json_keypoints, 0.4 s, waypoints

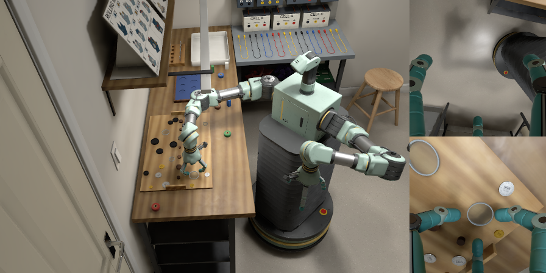R 581 -218 50, -1 0 -100, 50 87 -1, 56, tips 0 -36 138, 31 18 138, -31 18 138. L 404 306 212, 0 0 -100, 0 -100 0, 142, tips 0 82 147, 71 -41 147, -71 -41 147. Base. Camera 1246 760 1451, -43 -56 -71, -75 66 -6
{"right": {"points": [581.8, -217.6, 169.6, 561.8, -251.2, 50.0, 599.5, -185.1, 49.3], "thumb": [0.0, -36.2, 137.6], "index": [30.8, 18.1, 137.5], "middle": [-31.4, 18.1, 137.6]}, "left": {"points": [404.5, 305.6, 332.0, 404.3, 224.6, 212.0, 404.1, 386.7, 212.1], "thumb": [0.0, 82.0, 146.6], "index": [71.1, -41.0, 146.5], "middle": [-71.1, -41.0, 146.5]}, "base": [0.0, 0.0, 0.000]}

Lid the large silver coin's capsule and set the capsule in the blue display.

{"right": {"points": [585.0, -212.8, 136.8, 565.9, -245.9, 16.9, 603.3, -180.1, 16.7], "thumb": [0.0, -36.3, 137.6], "index": [31.7, 17.6, 137.8], "middle": [-31.6, 18.3, 137.7]}, "left": {"points": [404.0, 304.9, 332.4, 403.9, 224.0, 212.3, 403.7, 386.1, 212.5]}, "base": [-0.1, -0.1, 0.000]}
